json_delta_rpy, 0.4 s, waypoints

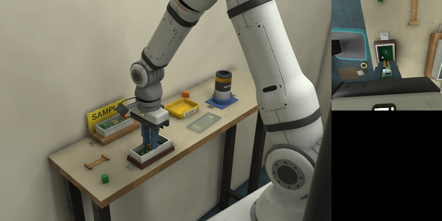R 479 85 43, 0 0 -100, 99 15 0, 22. Base. Camera -256 561 654, 70 -51 -50, -59 -81 -1

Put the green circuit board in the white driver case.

{"arm": {"position": {"x": -10.3, "y": 71.9, "z": 23.3}, "rotation": {"roll": -0.1, "pitch": -0.1, "yaw": -7.2}, "grip": 0.33}, "base": {"forward": 0.1, "left": 0.0, "turn_left": 0.0}}
